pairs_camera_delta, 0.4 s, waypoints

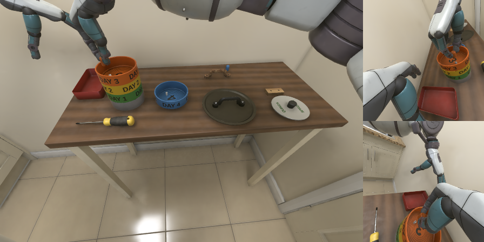R -242 -197 443, -1 65 76, -75 -51 42, 3, tips 22 41 153, 24 73 155, 9 56 79. L -403 -252 509, 0 65 76, -78 47 -40, 119, tips 21 30 142, 30 -146 143, 6 -146 144. Base. Camera 395, 0 -65 -76

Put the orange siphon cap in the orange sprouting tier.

R: position x=+3 y=+17 z=+14 grip=-3 thumb thumb_x=+1 thumb_y=+9 thumb_z=-2 index index_x=+2 index_y=-10 index_z=-3 middle middle_x=+0 middle_y=-1 middle_z=+0 | L: position x=+0 y=+0 z=+0 rotation rx=+0.0 ry=+0.6 rz=+0.4 thumb thumb_x=+0 thumb_y=+0 thumb_z=+0 index index_x=+0 index_y=-1 index_z=-1 middle middle_x=+0 middle_y=+0 middle_z=+0 | base forward=+0 left=+0 turn_left=+0.0
